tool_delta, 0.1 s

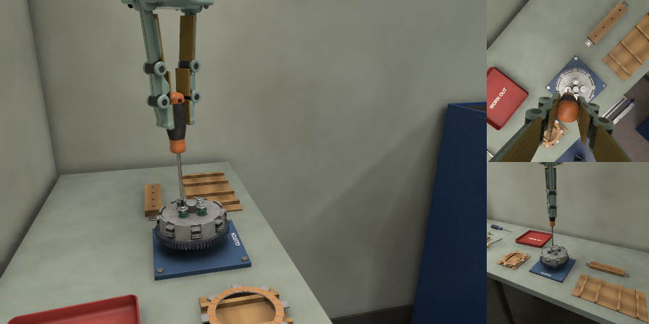R -112 124 628, 0 100 0, 65 0 76, 31. Base. Camera 395, 0 32 95, 100 0 0

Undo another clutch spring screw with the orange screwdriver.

R499498502500500459491 B500500500
